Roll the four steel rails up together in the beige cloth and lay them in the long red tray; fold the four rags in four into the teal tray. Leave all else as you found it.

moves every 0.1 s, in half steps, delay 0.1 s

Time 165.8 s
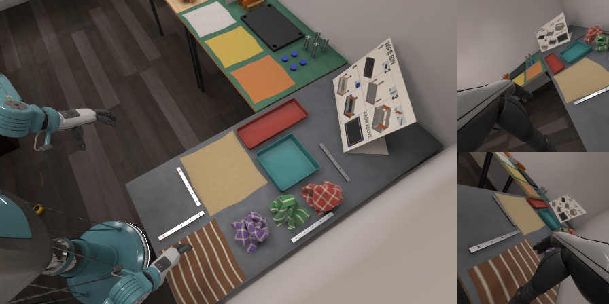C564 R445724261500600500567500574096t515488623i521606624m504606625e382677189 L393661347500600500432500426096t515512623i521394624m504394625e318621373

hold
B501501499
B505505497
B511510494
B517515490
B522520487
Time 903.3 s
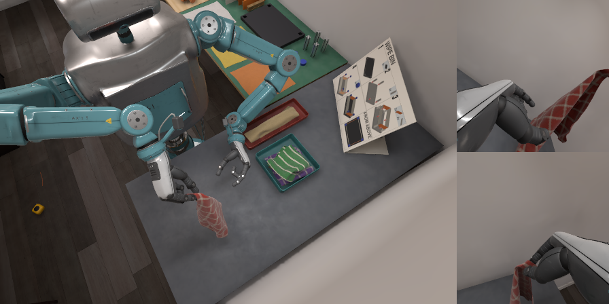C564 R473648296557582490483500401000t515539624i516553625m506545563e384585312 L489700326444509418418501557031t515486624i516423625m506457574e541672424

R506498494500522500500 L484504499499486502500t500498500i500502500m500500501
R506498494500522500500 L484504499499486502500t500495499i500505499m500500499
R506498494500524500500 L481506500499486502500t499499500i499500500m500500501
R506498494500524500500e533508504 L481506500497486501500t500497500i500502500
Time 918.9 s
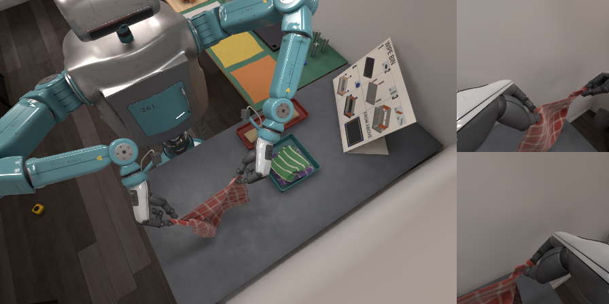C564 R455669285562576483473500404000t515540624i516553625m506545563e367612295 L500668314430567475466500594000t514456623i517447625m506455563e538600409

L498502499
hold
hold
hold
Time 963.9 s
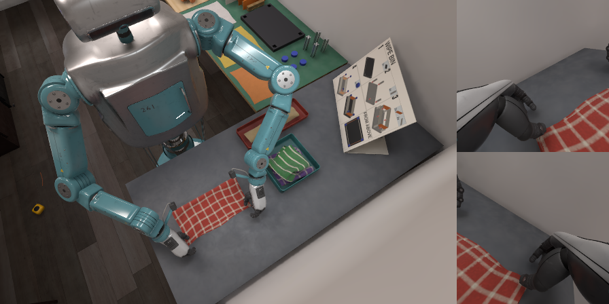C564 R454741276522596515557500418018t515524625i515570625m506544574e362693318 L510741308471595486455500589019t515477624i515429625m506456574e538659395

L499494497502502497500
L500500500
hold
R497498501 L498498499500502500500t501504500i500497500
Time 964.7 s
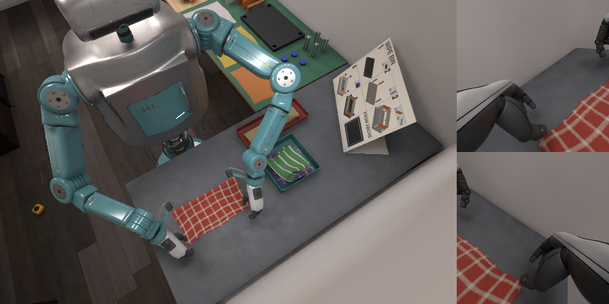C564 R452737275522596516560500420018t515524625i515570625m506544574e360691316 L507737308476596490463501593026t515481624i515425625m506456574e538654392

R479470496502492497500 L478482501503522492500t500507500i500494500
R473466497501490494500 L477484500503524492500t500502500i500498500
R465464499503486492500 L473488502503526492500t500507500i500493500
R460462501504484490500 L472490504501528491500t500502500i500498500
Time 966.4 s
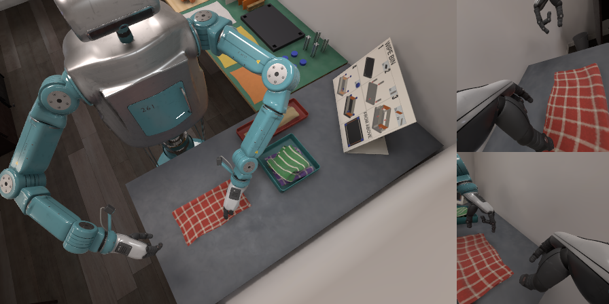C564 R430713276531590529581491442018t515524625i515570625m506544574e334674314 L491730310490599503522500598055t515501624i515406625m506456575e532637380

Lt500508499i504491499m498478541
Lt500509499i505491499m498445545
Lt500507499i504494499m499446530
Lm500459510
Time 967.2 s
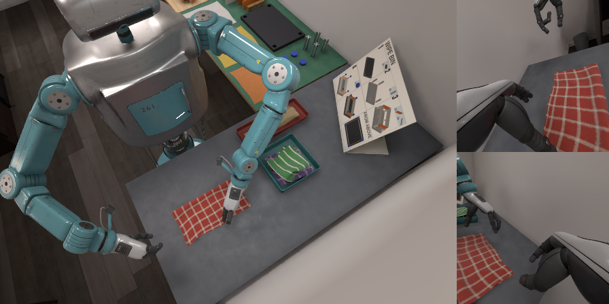C564 R430713276531590529581491442018t515524625i515570625m506544574e334674314 L491730310490599503522500598096t515512623i521394624m504395625e532637380

L487506501500514500500t500499500i500502500m500501500e490496489
L476510501498528499500t500497501i500503501m500502500e475484472
L469512500498534499500e455468455
L472510499497532498500t500497501i500502501m500503500
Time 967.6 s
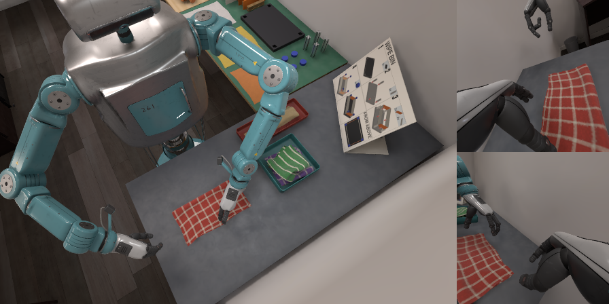C564 R430713276531590529581491442018t515524625i515570625m506544574e334674314 L487732311491600504538500593096t515510624i521396625m504396625e527634375

R500500500 L480506497497526498500e457476466
L486504500498518499500e473490479
L488504504501514498500i500501500e489502491
L489506503500514500500e494510494
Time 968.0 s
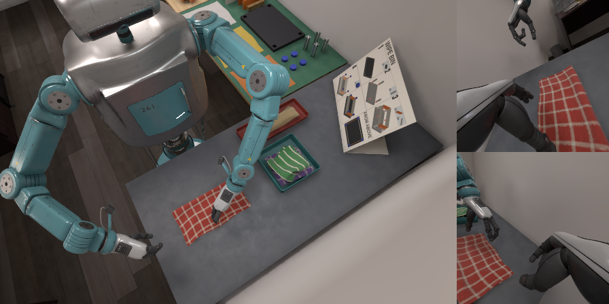C564 R430713276531590529581491442018t515524625i515570625m506544574e334674314 L483733311493600503552501586095t515508624i521398626m504398625e521631370

L486506500500516500500t500498500i500501500m500502500e491510492
L480508502501524498500t500496501e486510489
L475510503499530497500t500499500m500501500e482512487
L473512502498534499500t500497500i500502500m500501500
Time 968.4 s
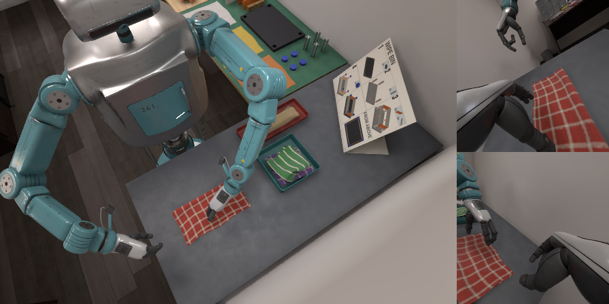C564 R430713276531590529581491442018t515524625i515570625m506544574e334674314 L479735311494600504566500575091t515505625i521399626m504399625e518633368

L473512502498534499500t500491501i500506501m500504500
L473516502498532499500t500498500i500502500
L476526501498528499500t500498500i500501500m500502500e486536492
L483544501498520499500t500504499i500498499m500501500e494556499
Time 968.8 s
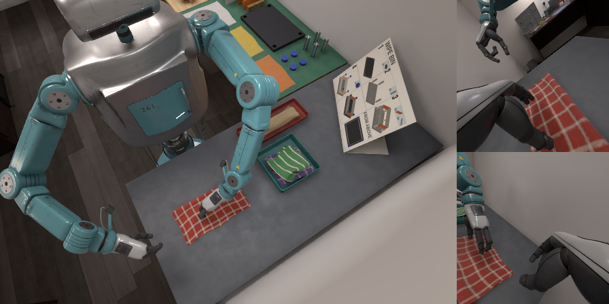C564 R430714276531590529581491442018t515524625i515570625m506544574e334674314 L474739311496600504582501558084t515501625i521403626m504403625e514638365

L490552501498512499500t500501500i500499500m500501500e494560501
L496532500t500494501i500504501m500503501e496538502
Lt500500499i500502500m500501500
Lt500501499
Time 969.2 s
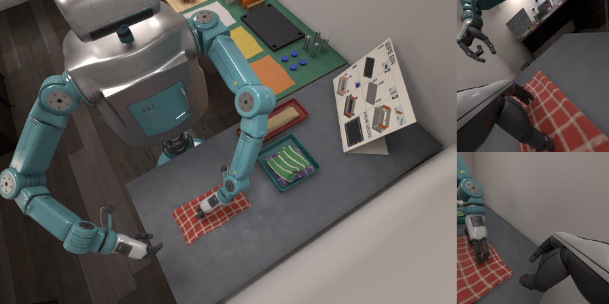C564 R430713276531590529581491442018t515524625i515570625m506544574e334674314 L472746311497600504585501553079t515499625i521405626m504405626e513646365

Lm500499500
L502502501t500502500
L502508501
L502514504
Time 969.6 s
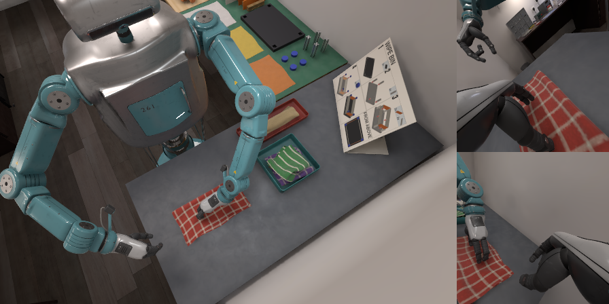C564 R430713276531590529581491442018t515524625i515570625m506544574e334674314 L472746312497600504585501553084t515503624i521404626m504404625e513646366

L502516504
L503516502e505520508
L502516501e505522508
L502514501
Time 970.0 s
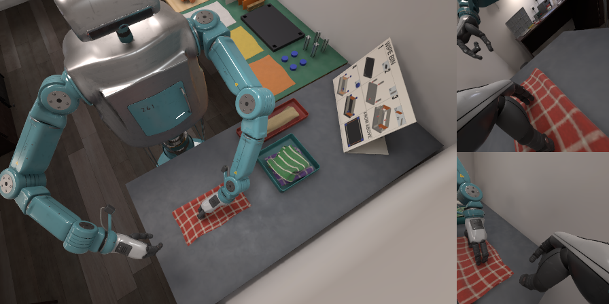C564 R430713276531590529581491442018t515524625i515570625m506544574e334674314 L473750312497600504585501553084t515503624i521404626m504404626e513650366

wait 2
Lt500499500m499501500
Lt500496500i500502500
Lt500489501i500506501m500504500
Lt500483501i500510501m500506500
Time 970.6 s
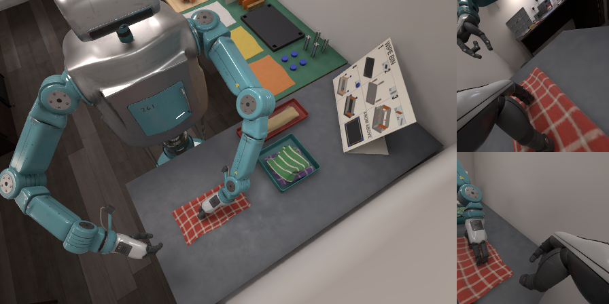C564 R430713276531590529581491442018t515524625i515570625m506544574e334674314 L473750312496600503585501553081t515501624i521406626m504404625e514652367

L500506500t500485501
Lt500490500i500505500m500505500
Li500503499m500504500
Lt500497499i500501499
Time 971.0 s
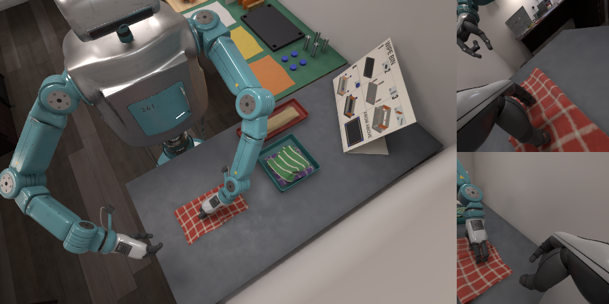C564 R430713276531590529581491442018t515524625i515570625m506544574e334674314 L473750312497600504585500553063t515491625i521415626m504411625e513651367

Li500501499m500503500
Li500501500m500504501
Lt500499500m500503500
Lt500501500i500499500m500501500
Lt500503500i500497500
Lt500504500m500499501
Lt500504500
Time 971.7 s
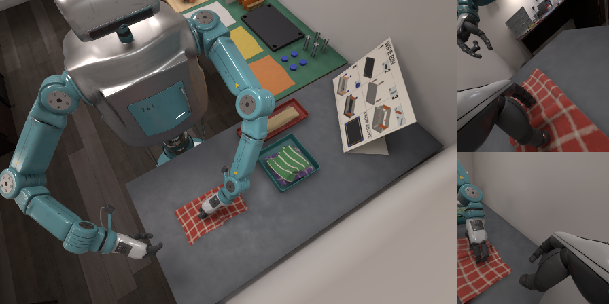C564 R430713276531590529581491442018t515524625i515570625m506544574e334674314 L473750312497600504585501553063t515491624i521414626m504413625e513651367

Lt500502500i500501500m500501501
hold
Lt500498500i500501500
Lt500493500i500503500m500502500
Lt501490500i500505500m500503500
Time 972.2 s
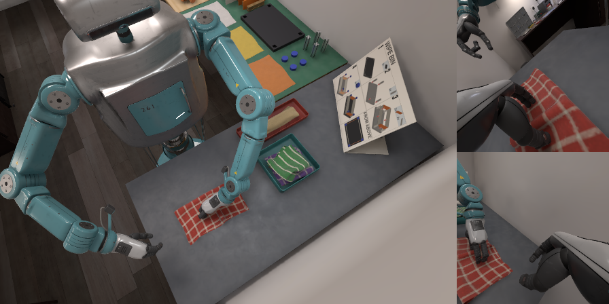C564 R430713276531590529581491442018t515524625i515570625m506544574e334674314 L473750312496600503585501553065t515493624i521414626m504413625e514652367

Lt501483499i500509499m500506499
Lt501480498i500511499m500508499
Lt501480497i500512499m500509499
Lt501489498i500508499m500508500
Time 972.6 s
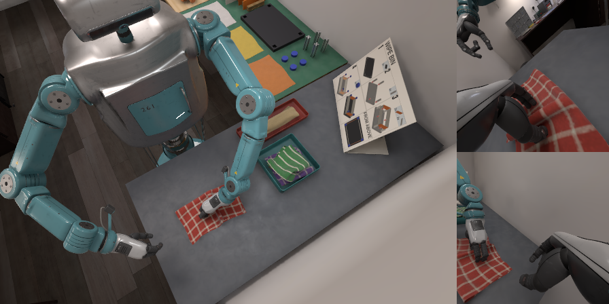C564 R430713276531590529581491442018t515524625i515570625m506544574e334674314 L473750312497600504585501553040t516476623i521424625m504419624e514652367

Lt500497500i500504500m500506501
Lt499503501m500504501
Lt499505502i500499501
Lm500502500
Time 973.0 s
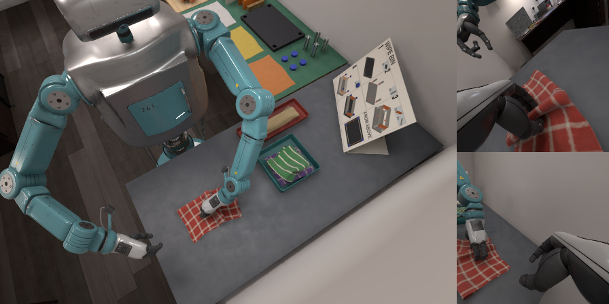C564 R430713276531590529581491442018t515524625i515570625m506544574e334674314 L473750312496600503585501553027t516470622i521430624m505426624e514652367

Lt500504501i500498500m500501500
Lt500508501i500495500m500497501
Lt500512501i500493500m500495501
Lt500513501i500493501m500494501
Lt500512501m499494501
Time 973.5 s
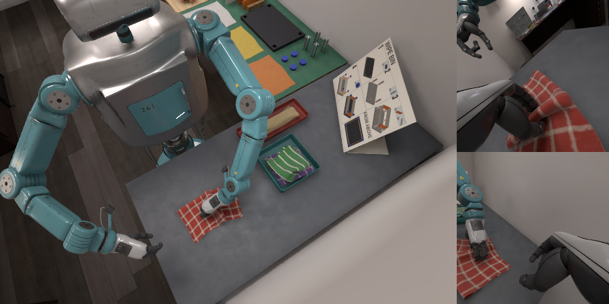C564 R430713276531590529581491442018t515524625i515570625m506544574e334674314 L473750312496600504585501553035t515476623i521425625m505426625e514652367

Lt500510501m499495501
Lt500509501i500499500m499496501
Lt500503501i500501500m500499501
Lt500495500i500503500
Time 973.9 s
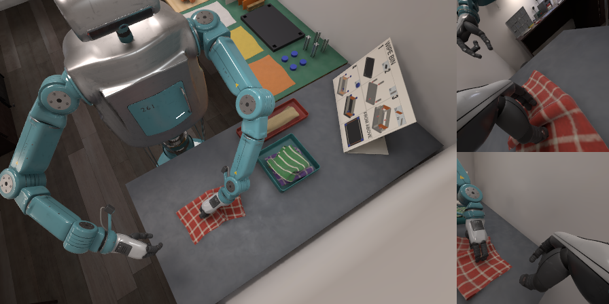C564 R430713276531590529581491442018t515524625i515570625m506544574e334674314 L473750312497600504585501553051t515487625i521421626m504421625e514651367

Lt500488499i500506499m500503500
Lt501483497i500509498m500505499
Lt501484497i500508498
Lt501492499i500504500m500504500
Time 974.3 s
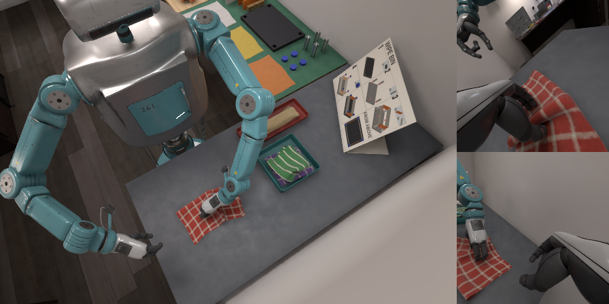C564 R430713276531590529581491442018t515524625i515570625m506544574e334674314 L473750312497600504585501553039t515478624i521427625m504423625e514651367

Lt500499501
Lt499503501i500499501
Lm500502501
hold
Lt500503501
Lt500505501i500497500m500500501
Lt500508501i500496500m500499500
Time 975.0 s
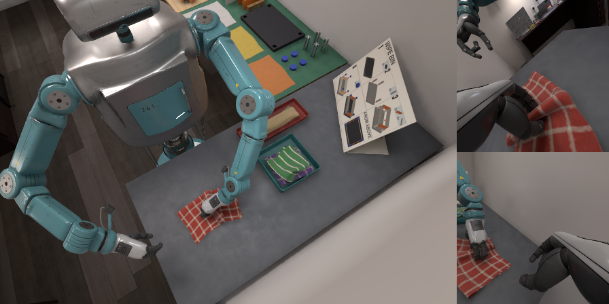C564 R430713276531590529581491442018t515524625i515570625m506544574e334674314 L473750312496600503585501553029t515473623i521430625m504427625e514652367

Li500496501
Lt500508501m500498501
Lt500507501
Lt500507501
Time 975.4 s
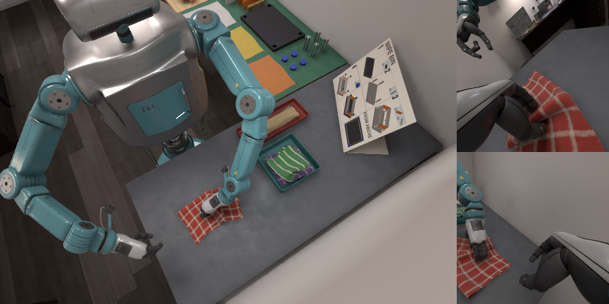C564 R430713276531590529581491442018t515524625i515570625m506544574e334674314 L473750312497600504585501553037t515479624i521427626m504427625e514652367

Lt500502501i500501500
Lt500494499i500504499m500501500
Lt501488498i500508498m500503499
Lt501484497i500510498m500505499
Lt501483496i500510498m500506499
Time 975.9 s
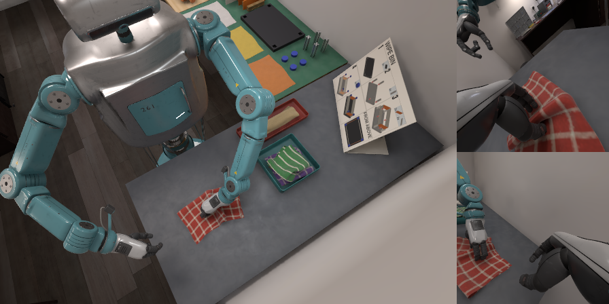C564 R430713276531590529581491442018t515524625i515570625m506544574e334674314 L473750312497600504585501553029t516474623i521432624m504428624e514652367

Lt501481494i500512497m500508499
Lt501488496
Lt500496500i500504500
Lt500500501
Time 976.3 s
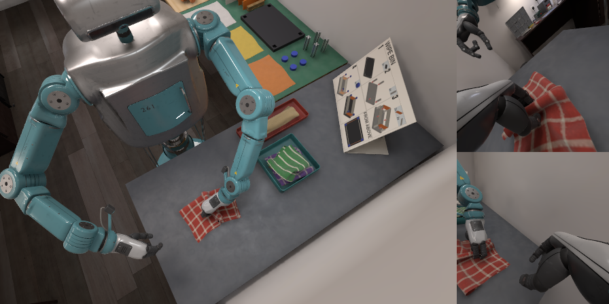C564 R430713276531590529581491442018t515524625i515570625m506544574e334674314 L473751312496600504585501553005t516458619i521442622m504435623e514652367

Lm500503500
Lt500495499i500505499m500504500
L502502501m500504500e504506505
L502500501t501485494i499511496m500507498e505508503
L499500502m500508498e505504503
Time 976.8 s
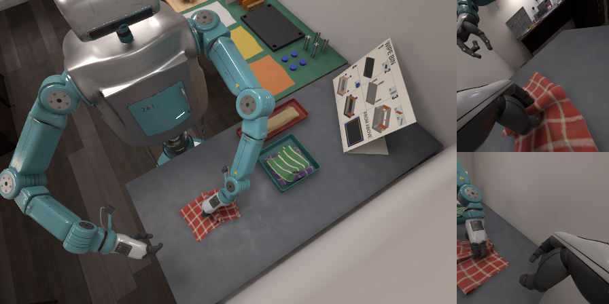C564 R430713276531590529581491442018t515524625i515570625m506544574e334674314 L473751312496600504585501553004t516459621i521442624m504437624e514652367

L497500501t501487495
Lt501489496i500510497m500504500
Lt501490497i500509498
Lt500493498i500508498m500503500
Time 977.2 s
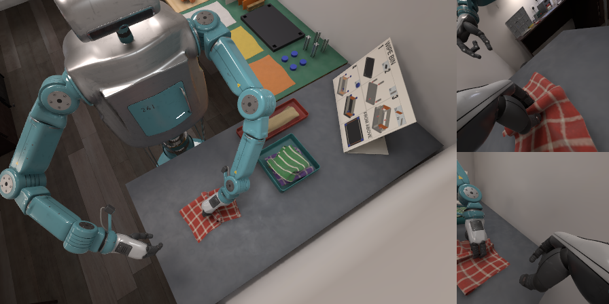C564 R430713276531590529581491442018t515524625i515570625m506544574e334674314 L473750312497600504585501553002t516458622i521443625m504441624e515653368

Lt500495499i500506498
Lt500498500i500504499m500502500
Lt500496499i500505498
L500498500t500491497i499508498m501504499
L500496500t501485494i499511496m501505498
L500496500t502481492i499514494m501507497e503502502
L500496500t502480491i499515494m500507497e506504506
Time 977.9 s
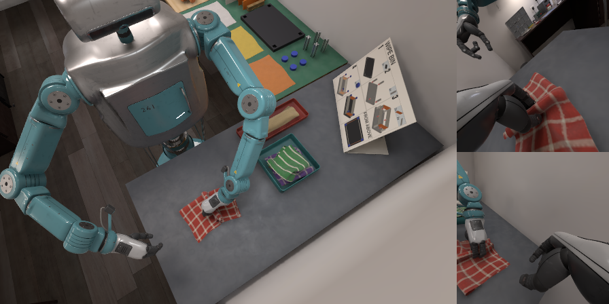C564 R430713276531590529581491442018t515524625i515570625m506544574e334674314 L473750312497600504585501553001t516459623i521444625m504442624e515652368

hold
hold
Lt502480491
Lt502479491m500507497
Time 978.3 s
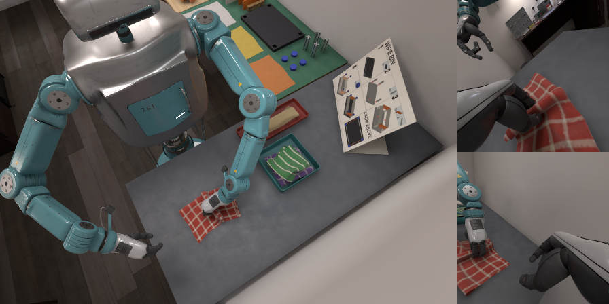C564 R430713276531590529581491442018t515524625i515570625m506544574e334674314 L473749312497600504585501553000t516459623i521444625m504443624e516653368

hold
Li499516493
hold
hold
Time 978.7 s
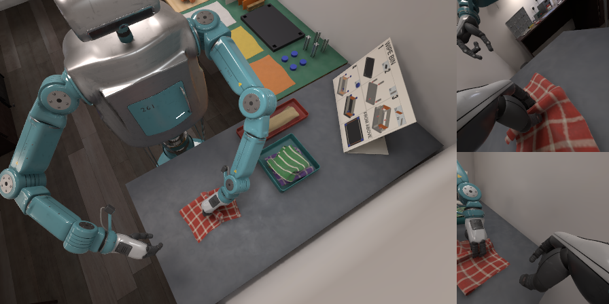C564 R430713276531590529581491442018t515524625i515570625m506544574e334674314 L473749312497600504585501553000t517459623i522444625m504443624e516653368

hold
L500486500
L500470500e514480504
L503464499e517478506
L502464501e517478506
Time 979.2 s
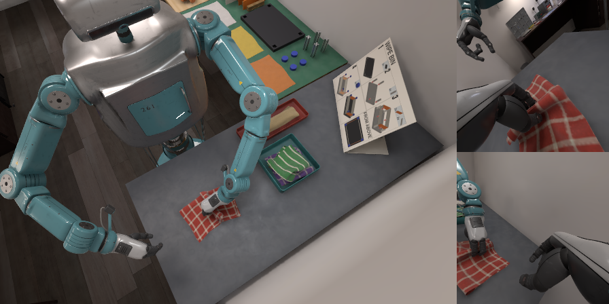C564 R430713276531590529581491442018t515524625i515570625m506544574e334674314 L473746312497600504585501553000t517459623i523444625m504443624e517650369

L502464501e516476508
L502464501e516478508
L502464501e515478510
L502466504500500500500e515478510
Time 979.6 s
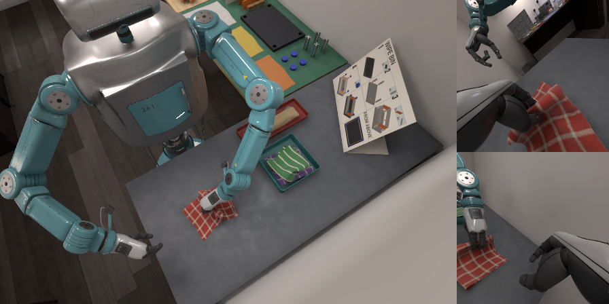C564 R430713276531590529581491442018t515524625i515570625m506544574e334674314 L473738312497600503585501553000t517459623i523444625m504444624e520645370

L503464502e518478513
L502466504499500502500e516480512
L505466503497500501500e514476511
L504466505e513472510
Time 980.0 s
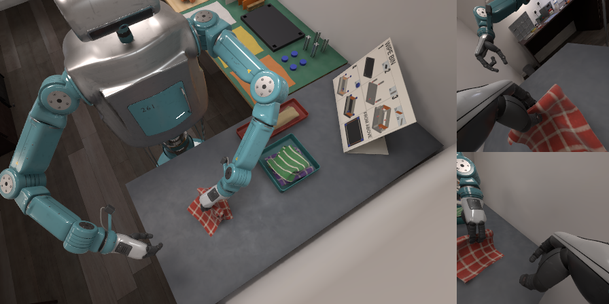C564 R430713276531590529581491442018t515524625i515570625m506544574e334674314 L474730313496600503584502554000t517459623i523444625m504444624e525639373

L507466507
L511468509500498500500
L511468509498498499500
L511468509498498499500
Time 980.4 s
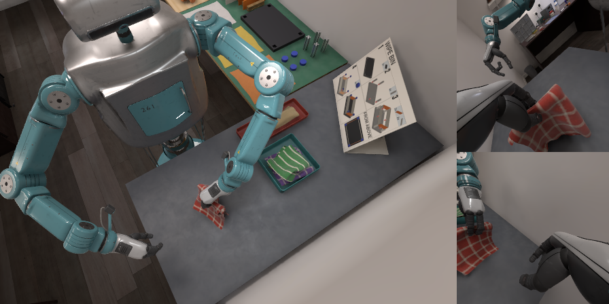C564 R430713276531590529581491442018t515524625i515570625m506544574e334674314 L475724314497600502584502554000t517459623i523444625m504444624e527634375

L511468509
L511468509497498501500
L511466509
L511466509
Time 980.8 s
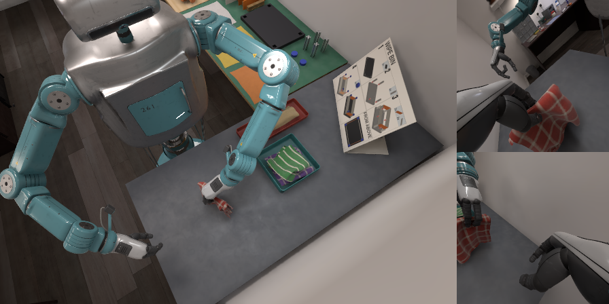C564 R430713276531590529581491442018t515524625i515570625m506544574e334674314 L478717316497600500583503555000t517459623i523444625m504444624e529628378

L511468509500498500500
L509472508
L507482504
L503494502500500500500
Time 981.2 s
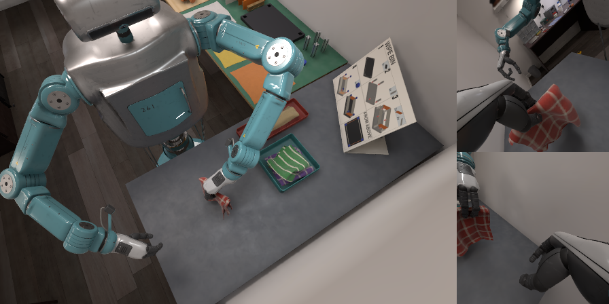C564 R430713276531590529581491442018t515524625i515570625m506544574e334674314 L480709318497600499583503556000t517459623i523444625m504444624e531622382

hold
L500500500
hold
hold
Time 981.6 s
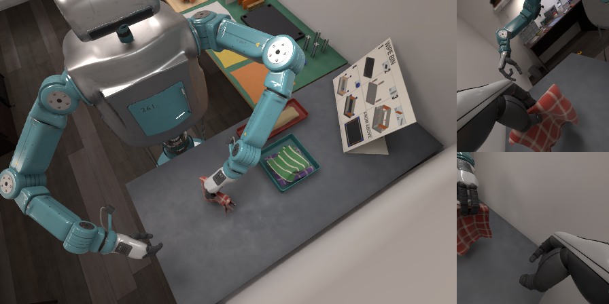C564 R430713276531590529581491442018t515524625i515570625m506544574e334674314 L480709318497600499583503556000t517459623i523444625m504444624e531622382

hold
hold
hold
hold
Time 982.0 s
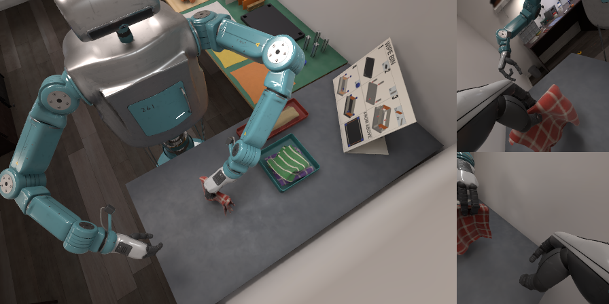C564 R430713276531590529581491442018t515524625i515570625m506544574e334674314 L480709318497600499583503556000t517459623i523444625m504444624e531622382

hold
hold
hold
hold
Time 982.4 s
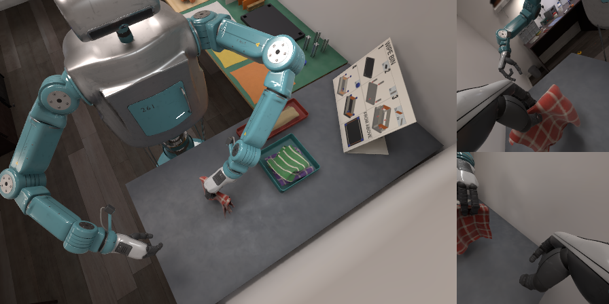C564 R430713276531590529581491442018t515524625i515570625m506544574e334674314 L480709318497600499583503556000t517459623i523444625m504444624e531622382

hold
hold
hold
hold
